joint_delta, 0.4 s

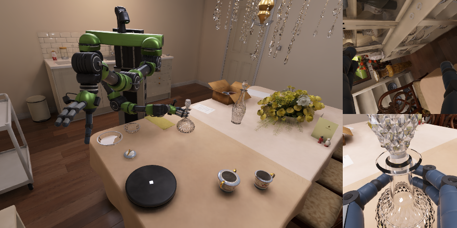R joints -69 31 72 75 -80 25, 162 499 152, -25 93 -28, 97 26 0, 29, tips 0 -22 145, 12 23 146, -12 25 146. L joints -6 79 43 -5 -108 5, 906 156 412, 82 3 -58, -58 3 -81, 126, tips 0 75 145, 12 -74 147, -12 -74 147. Torso joints 500. Camera 1352 495 735, -89 -8 -45, -11 99 5

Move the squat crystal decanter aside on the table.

R501499491502502489486t500511497i500490497m500490497
